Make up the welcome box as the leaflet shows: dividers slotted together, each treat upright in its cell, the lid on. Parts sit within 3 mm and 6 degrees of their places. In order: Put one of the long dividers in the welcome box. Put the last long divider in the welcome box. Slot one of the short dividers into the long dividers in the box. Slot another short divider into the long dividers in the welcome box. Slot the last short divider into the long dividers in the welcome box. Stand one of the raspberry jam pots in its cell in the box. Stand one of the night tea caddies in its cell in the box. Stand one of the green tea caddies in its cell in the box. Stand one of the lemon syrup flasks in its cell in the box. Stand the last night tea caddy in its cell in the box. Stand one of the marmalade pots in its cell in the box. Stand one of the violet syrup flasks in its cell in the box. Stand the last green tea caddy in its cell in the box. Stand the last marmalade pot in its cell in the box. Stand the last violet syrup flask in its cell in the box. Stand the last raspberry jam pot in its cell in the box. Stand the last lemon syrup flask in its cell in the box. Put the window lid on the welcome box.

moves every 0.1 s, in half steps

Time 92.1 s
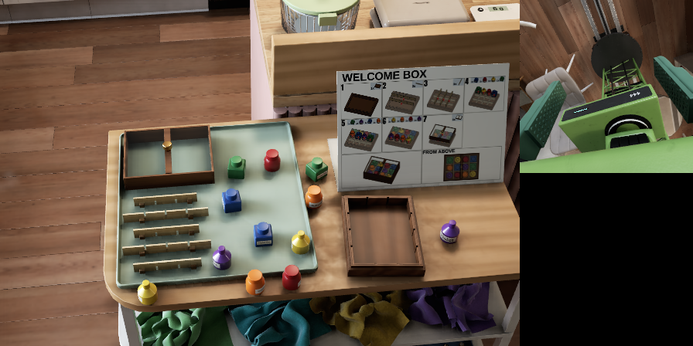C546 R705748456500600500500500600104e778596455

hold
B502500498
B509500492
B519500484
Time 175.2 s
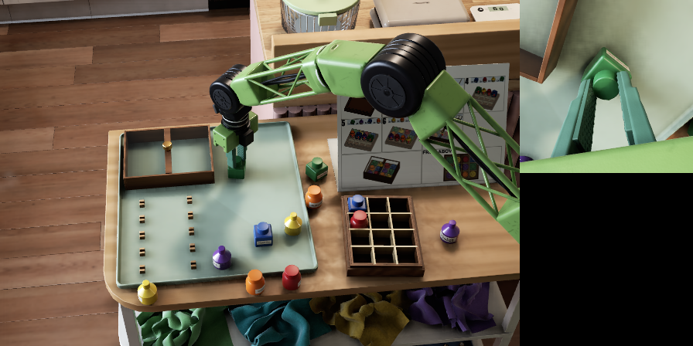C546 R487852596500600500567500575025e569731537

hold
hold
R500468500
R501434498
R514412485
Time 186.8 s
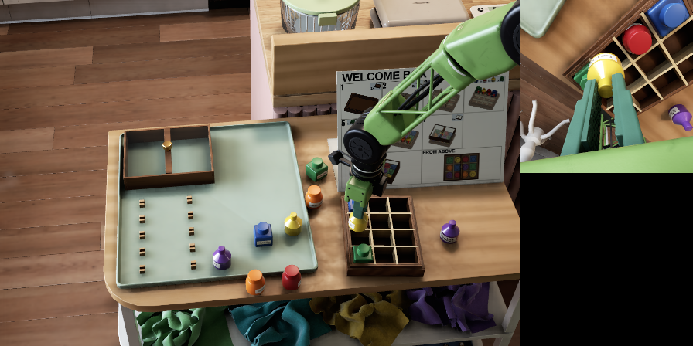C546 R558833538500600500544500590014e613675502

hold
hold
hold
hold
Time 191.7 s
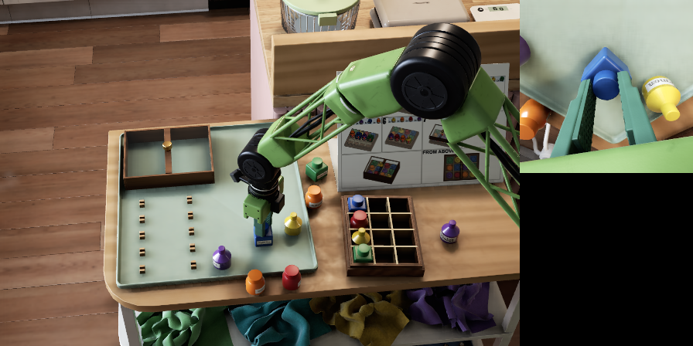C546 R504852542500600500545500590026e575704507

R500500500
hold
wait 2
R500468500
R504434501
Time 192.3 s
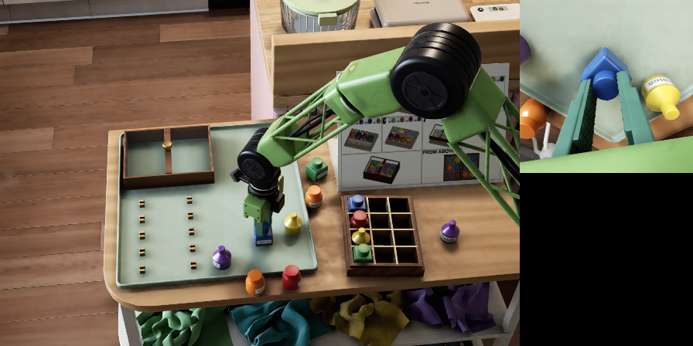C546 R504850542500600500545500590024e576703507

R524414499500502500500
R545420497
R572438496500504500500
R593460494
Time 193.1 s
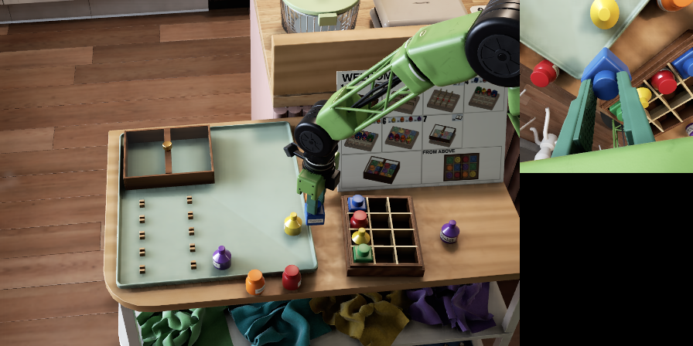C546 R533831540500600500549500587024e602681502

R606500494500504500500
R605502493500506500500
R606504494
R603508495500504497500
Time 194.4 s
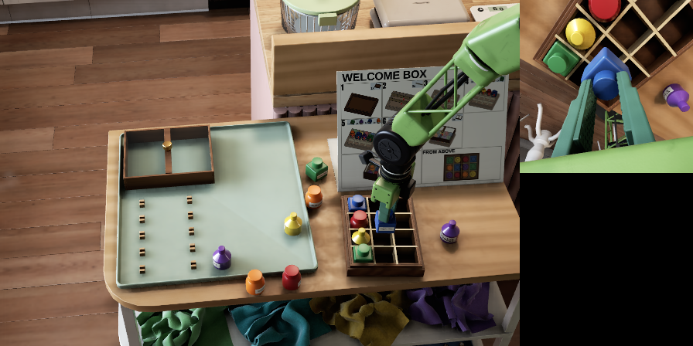C546 R573835538500600500554500584024e620672502

R502546501
R499552502
R500542500
R500536500
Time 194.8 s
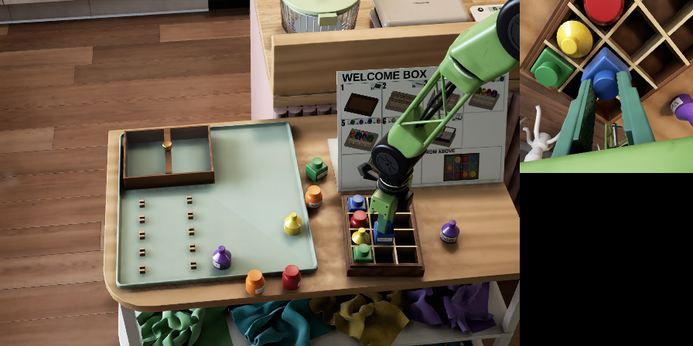C546 R573844538500600500554500584024e614677508

R500536500
R500530500
R500524500
hold
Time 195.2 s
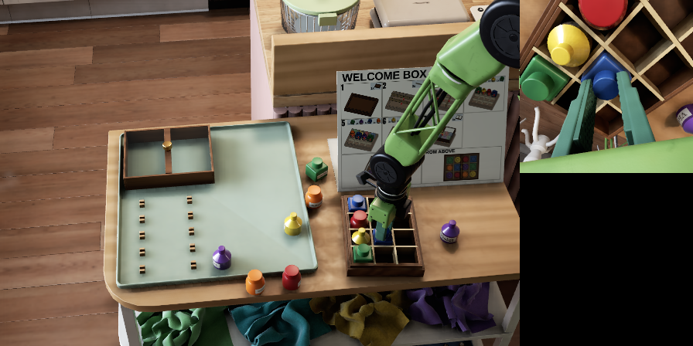C546 R573851538500600500554500584024e609681511

R500504500500500500514
R500500500500500500510
R500500500
hold
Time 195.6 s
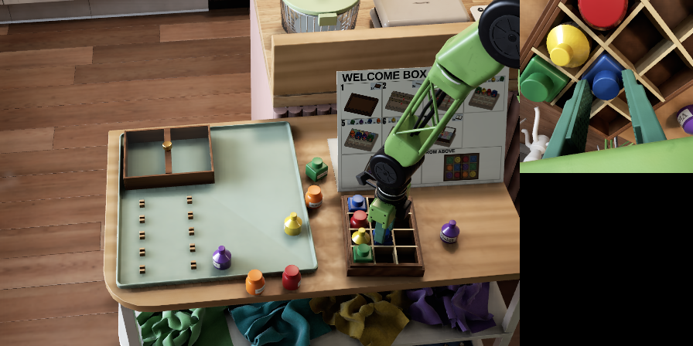C546 R573851538500600500554500584035e608681511

hold
hold
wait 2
R498470499
R492440497
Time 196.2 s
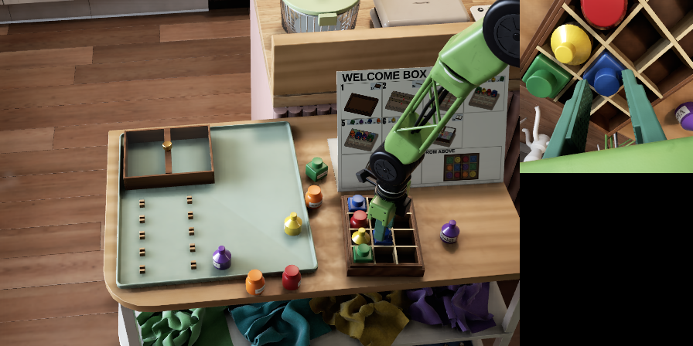C546 R572847538500600500554500584035e610680510

R464438484
R430462473500500500516
R409484464
R406494462
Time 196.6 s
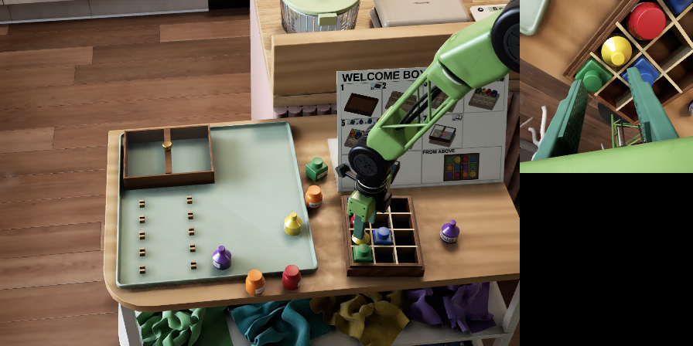C546 R558839532500600500554500584050e610677501

R402500463
R403500462
R406500462
R404502463
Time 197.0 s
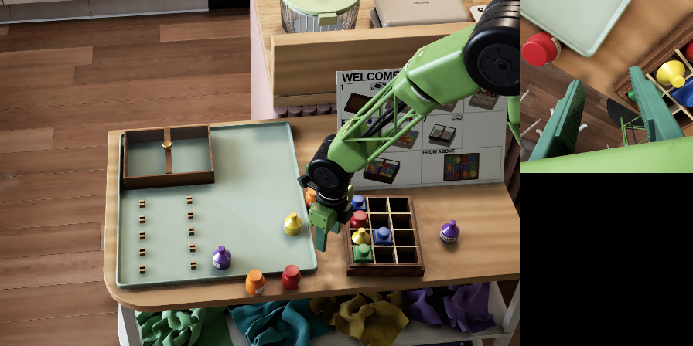C546 R539839525500600500554500584051e599681496

R404500463
R403500462
R403502462
R406506462
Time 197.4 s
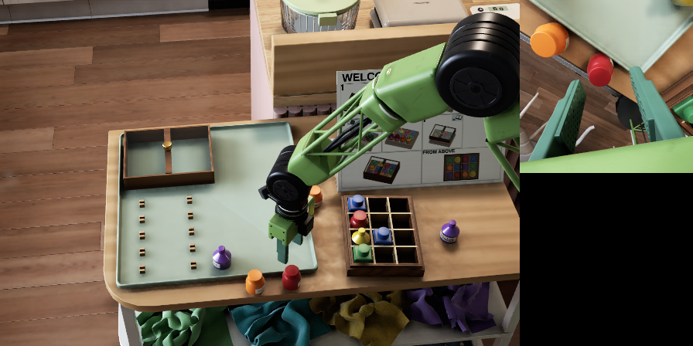C546 R516840515500600500554500584051e587687490

R407510463
R412516466
R437530476
R467538487
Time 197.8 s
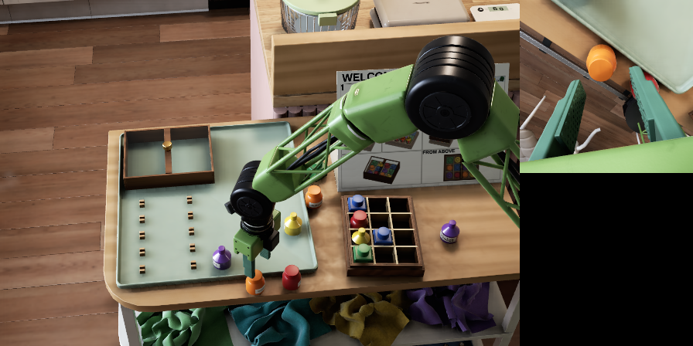C546 R500845509500600500554500584051e576695486

R488526496
hold
hold
hold
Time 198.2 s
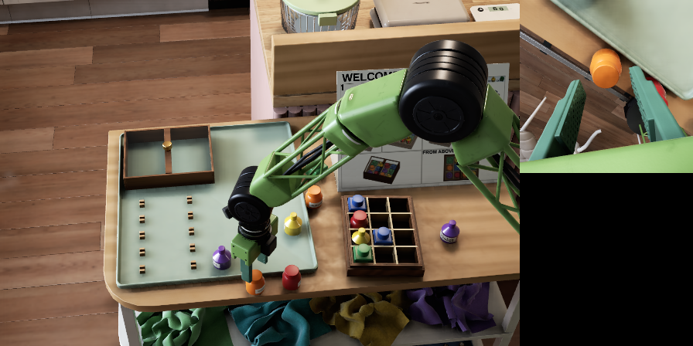C546 R499847509500600500554500584051e574698487

R501516498
R502532497
R501534498
R501526498
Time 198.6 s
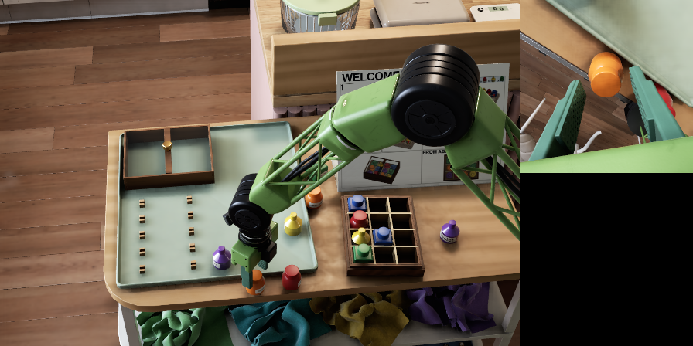C546 R499852509500600500554500584051e571700487

hold
hold
R500500500
R500500500498500499460
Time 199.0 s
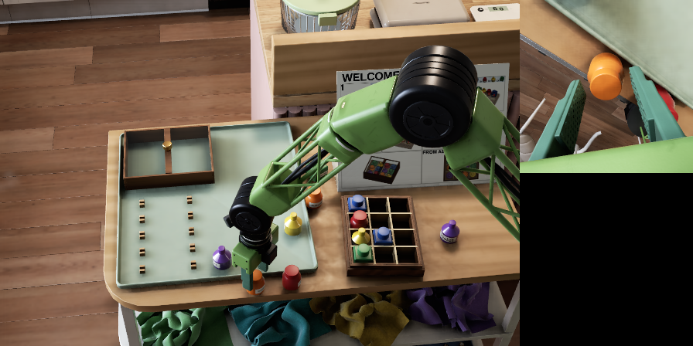C546 R500853508500600500554500584051e570701487

R500500500498500499460
R500500500500500500460
R500500500500500500462
hold
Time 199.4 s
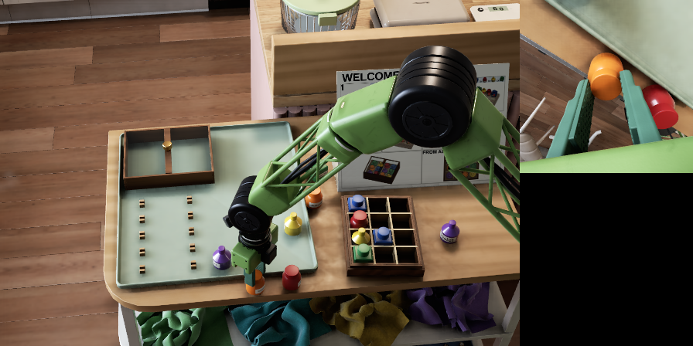C546 R500853508500600500554500584030e570701488

hold
hold
hold
R500466500
R502430501
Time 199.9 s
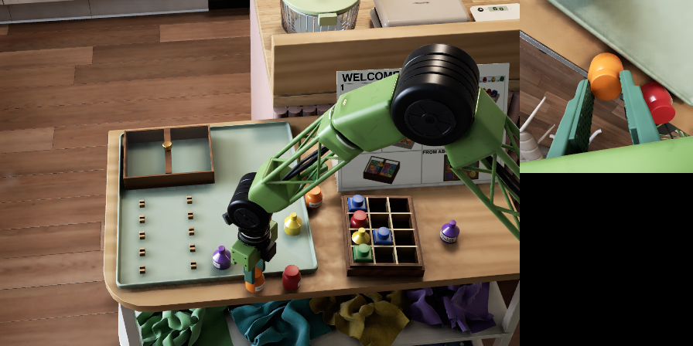C546 R499849509500600499554500584030e572700487

R508404509
R515406520
R535428546
R558458566
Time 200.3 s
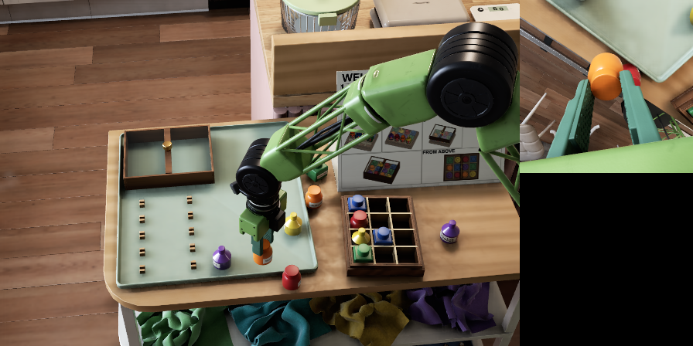C546 R505831515500600499554501584030e583690487

R576486572
R588496559
R598498541
R607500526
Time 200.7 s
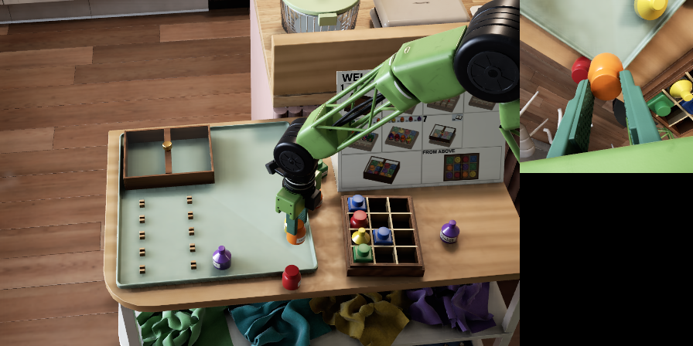C546 R525831527500600499554501584030e595683494

R609498510
R611498501
R611500495501500498500
R610502492
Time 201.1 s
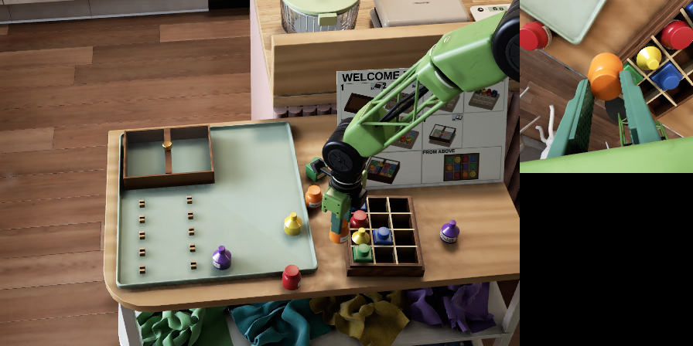C546 R549831527500600500554500584030e608675494

R609504494
R606506494
R591516495
R569522496
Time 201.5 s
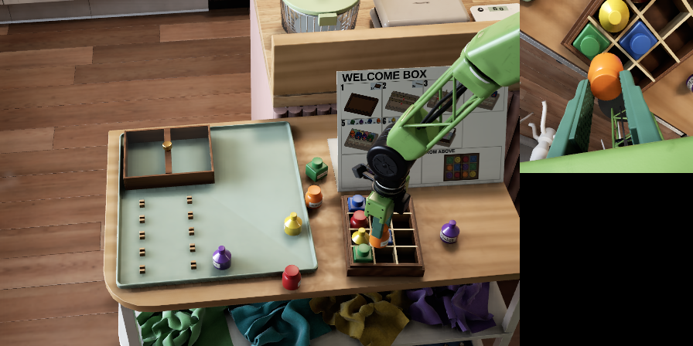C546 R568832526500600500554500584030e619670495

R537518498
hold
R501500498
hold
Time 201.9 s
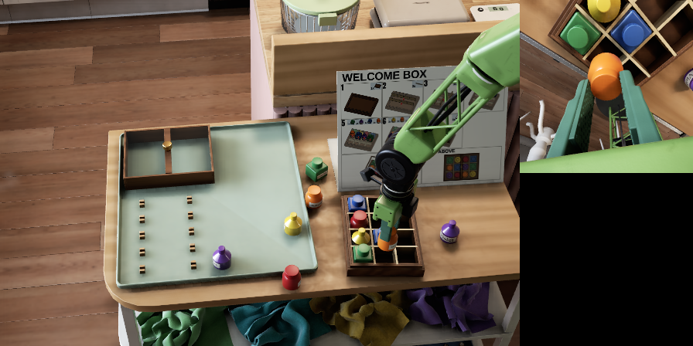C546 R573835525500600500554500584030e620670496

R500502500
R500522500
R500542500
R499548502
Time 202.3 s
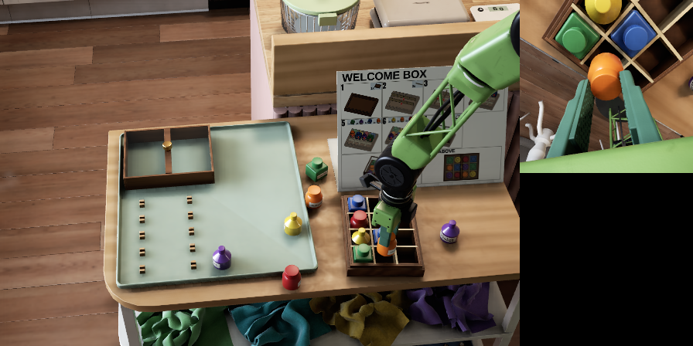C546 R573841525500600500554500584030e616673498

R500542500
R500538500
R500536500
R500530500
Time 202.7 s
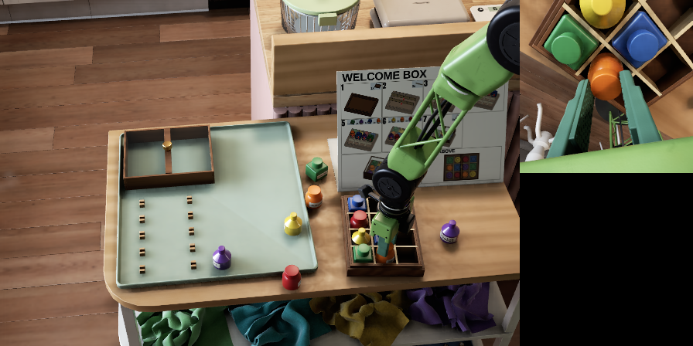C546 R573849525500600500554500584030e609678503

R500522500
hold
R500504500500500500515
R500500500500500500509
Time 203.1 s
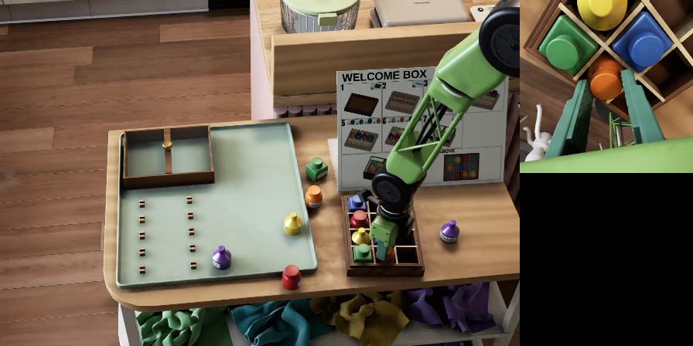C546 R573851525500600500554500584033e606679504

hold
hold
hold
hold
R500468500
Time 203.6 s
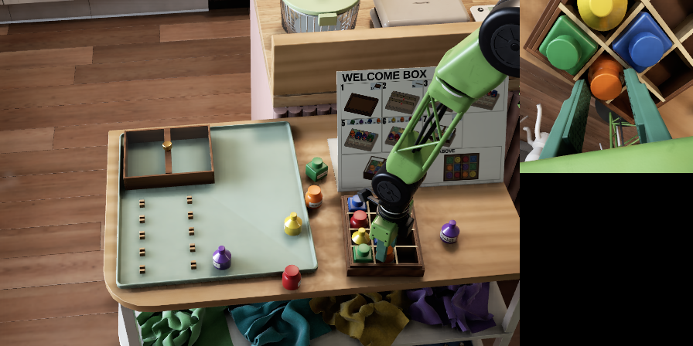C546 R573851525500600500554500584039e606679504

R490440500
R460440499
R422464500500500500504
R402484499
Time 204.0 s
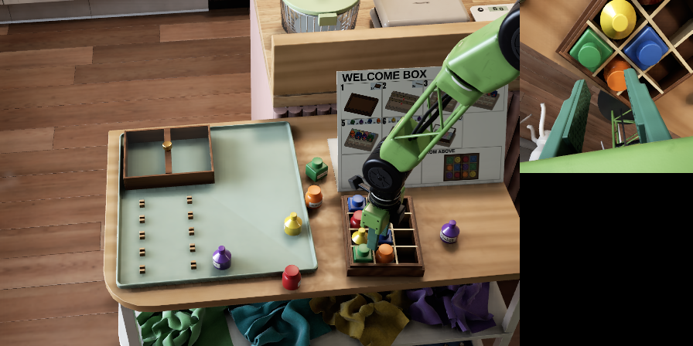C546 R564841525500600500554500584039e611675498

R399492499
R395500501500500500497
R393502500
R394500499
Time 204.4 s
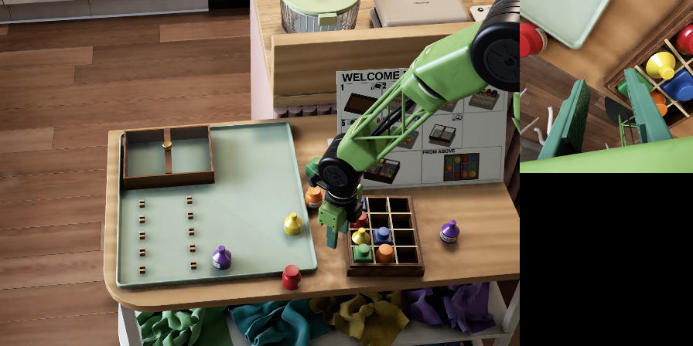C546 R542840525501600500554500584040e600681496

R396500500
R396502500
R396502500
R396502500
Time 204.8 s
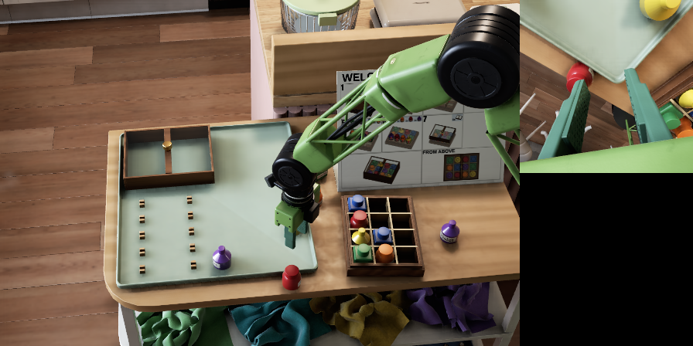C546 R519840525501600500554500584040e588689495

R396500500
R394500499
R396502500
R396504500
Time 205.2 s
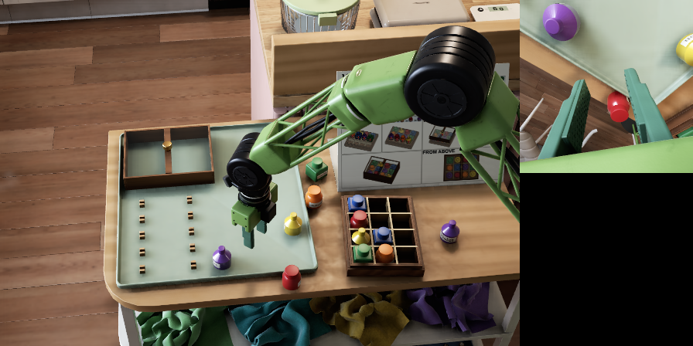C546 R497840525501600500554500584040e576698495

R402508499
R429518500
R459528501
R484520500
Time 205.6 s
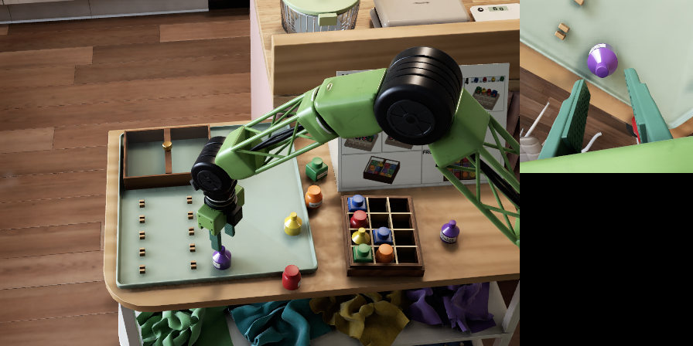C546 R481843525501600500554500584040e566708495

R496508499
hold
R500500500
hold
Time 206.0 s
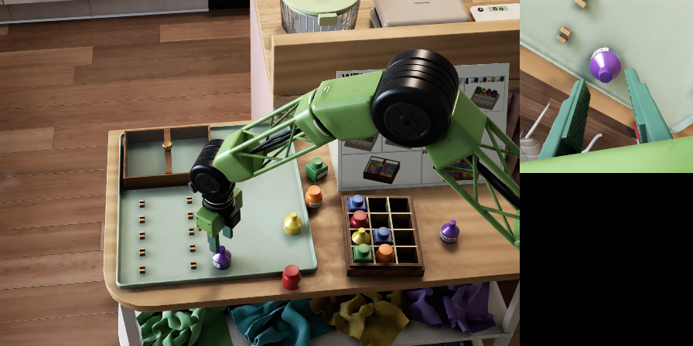C546 R481844525500600500554500584040e565708495

hold
R501518498
R500536497
R500540497
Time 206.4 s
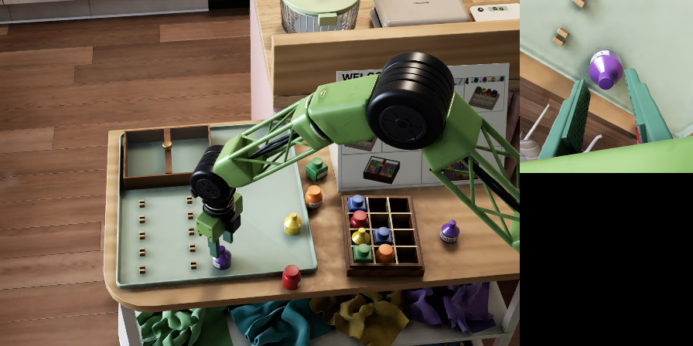C546 R480849525500600500554500584040e564710496

R501530498
R501516498
R500506500
hold
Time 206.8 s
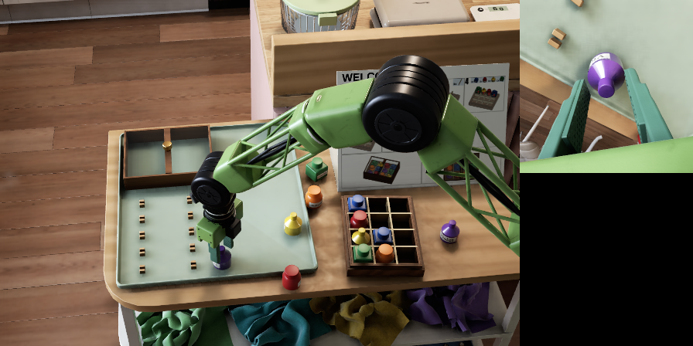C546 R481852525500600500554500584040e562712496

R500500500500500500460
R500500500
hold
hold
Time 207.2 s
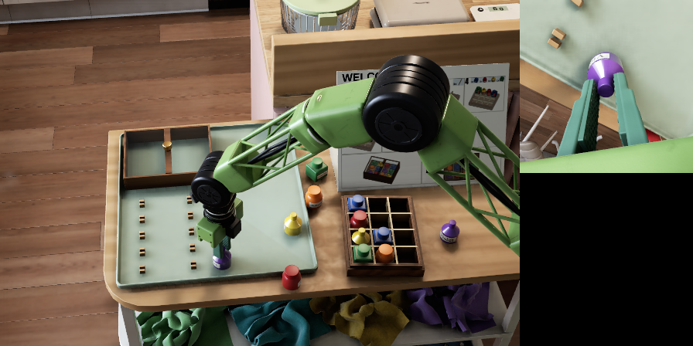C546 R481852525500600500554500584015e562712496

hold
hold
hold
hold
R500464500
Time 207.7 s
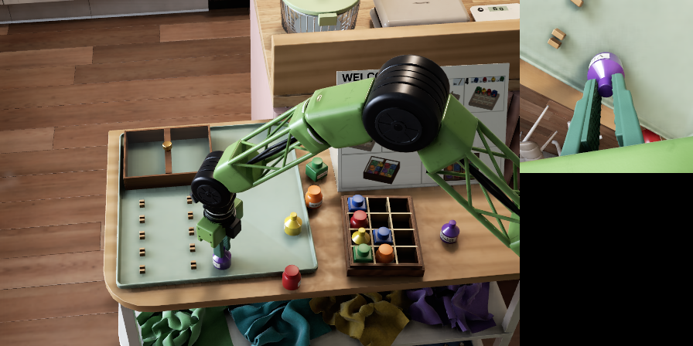C546 R481852525500600500554500584014e562712496

R504430501
R526410505
R551418510
R577436515
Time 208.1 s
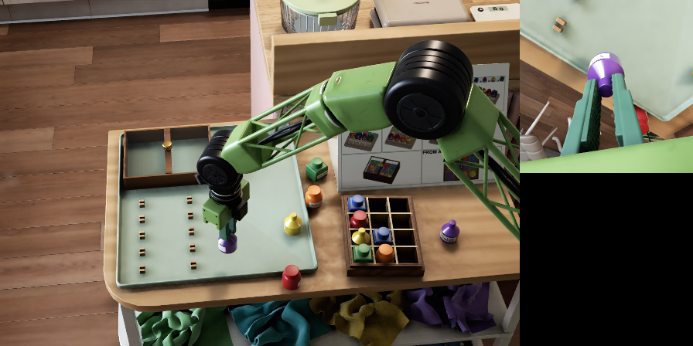C546 R486836526500600500554500584014e572701494

R598460518
R608482521
R611490521
R611496521
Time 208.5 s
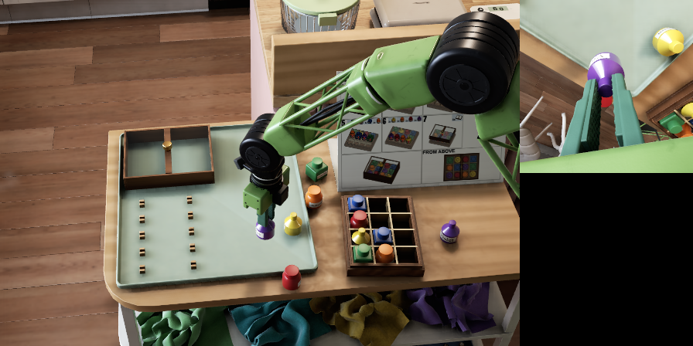C546 R508830530500600500554500584014e587689496

R611500521
R612500522
R611498521
R611498521
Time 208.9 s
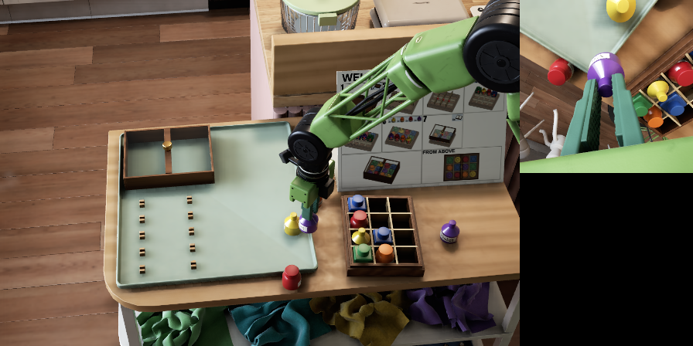C546 R532830534500600500554500584014e601681498

R611500521
R611502521
R608504521
R595508518
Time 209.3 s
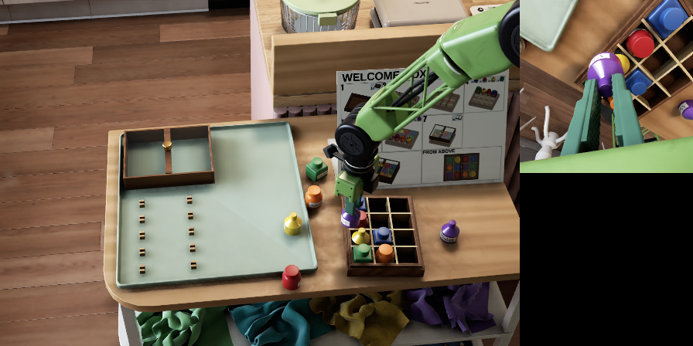C546 R553830538500600500554500584014e614674501

R573510514
R541508506
hold
R500500500500500500500
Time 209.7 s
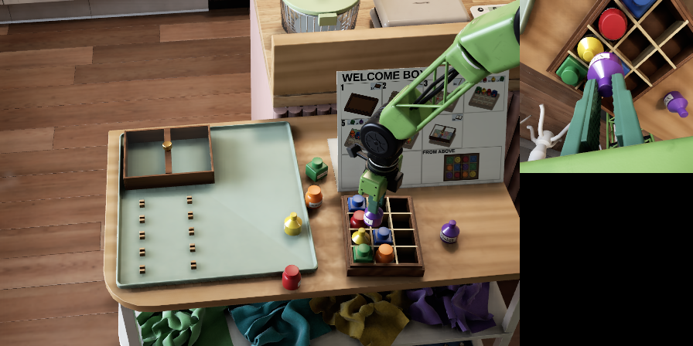C546 R566832541500600500554500584014e618673503

hold
hold
R500500500 B500500499
B500500490
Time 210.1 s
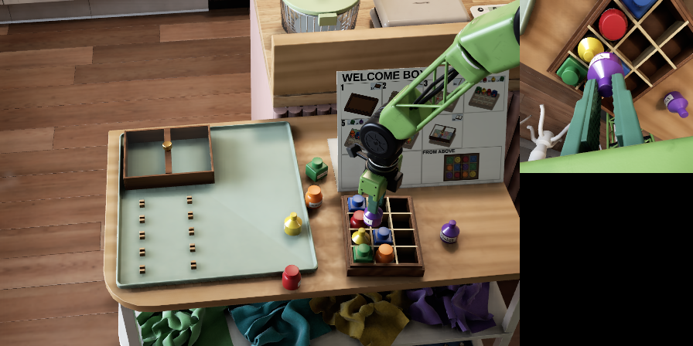C546 R566832541500600500554500584014e618673503

B501501477
B501501470
B501501475
hold
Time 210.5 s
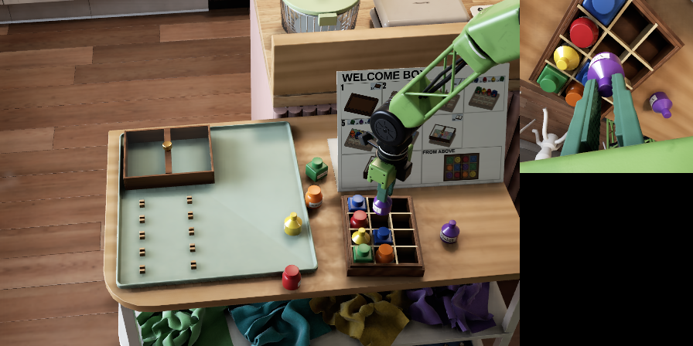C546 R573832550500600500560500580014e622673508

hold
hold
hold
hold
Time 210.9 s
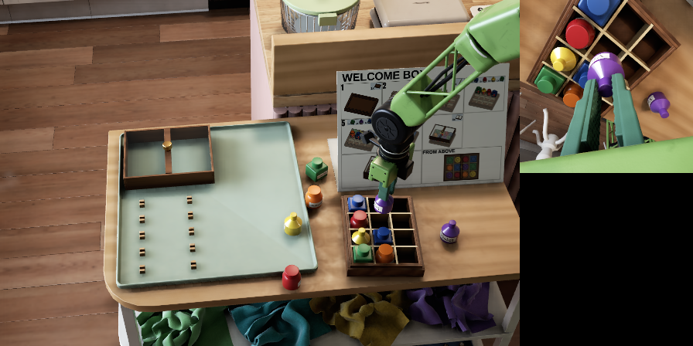C546 R573832550500600500560500580014e622673509

R500526500
R499550502
R496560502
R500550500
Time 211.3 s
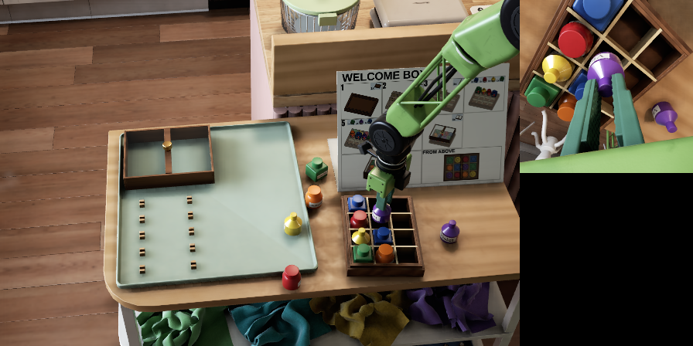C546 R573842550500600500560500580014e617677513

R500544500
R500540500
R500534500
R500524500
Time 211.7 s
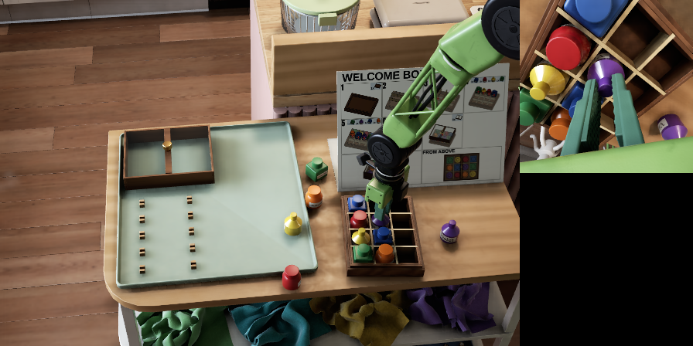C546 R573850550500600500560500580014e611682518

R500514500
R501504498500500500514
R501500498500500500509
hold
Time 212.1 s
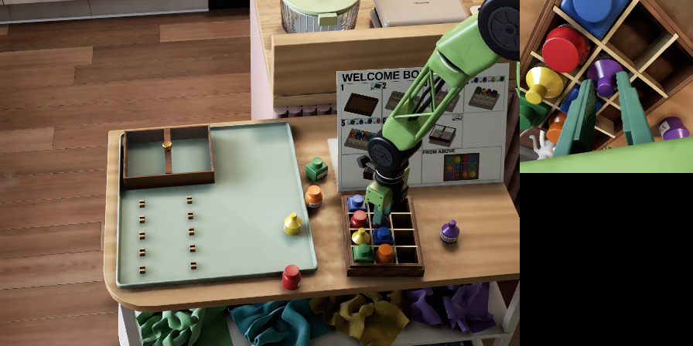C546 R573851550500600500560500580024e610683519

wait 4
R499500502
R497500500
hold
hold
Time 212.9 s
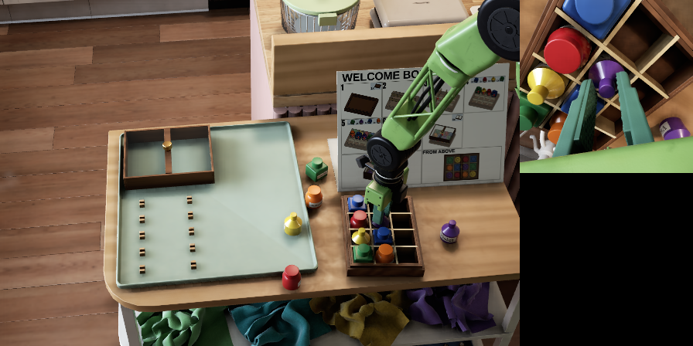C546 R573851550500600500560500580024e610683519

hold
R499468502500502500500
R493440505501506498522
R479444511503518500500
R460474522502530497500
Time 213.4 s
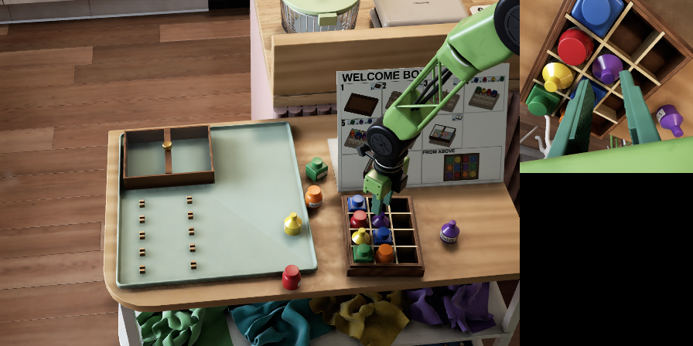C546 R571842551500600501565499576036e615679514

R453494527504536495500
R455498525505538497500
R456498527506538499500
R455500528506538499500
